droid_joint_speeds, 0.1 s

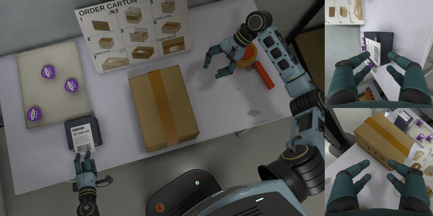R joints 23 48 -9 81 90 -100 -18, 463 -315 234, -5 66 -75, 91 34 24, 37, tips 18 -27 131, 19 26 131, -19 26 131, -19 -26 131. L joints -5 60 -46 107 -46 -22 98, 454 243 92, 82 -27 -50, -48 16 -87, 37, tips 18 26 131, 19 -27 131, -19 -26 131, -19 26 131. Torso joints 792. Base. Camera 207 61 1250, 22 -14 -97, -54 -84 0

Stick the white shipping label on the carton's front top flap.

[-0.29, -0.35, -0.08, 0.40, 0.02, 0.79, 1.02, 0.67, 0.000, 0.000, 0.000, 0.000, 0.000, 0.000, 0.000, 0.000, 0.000, 0.000, 0.000, 0.000, 0.00, 0.00, 0.00, 0.00, 0.00, 0.00, 0.00, 0.67, 0.000, 0.000, 0.000, 0.000, 0.000, 0.000, 0.000, 0.000, 0.000, 0.000, 0.000, 0.000, -0.001, 0.000, 0.000, 0.00]
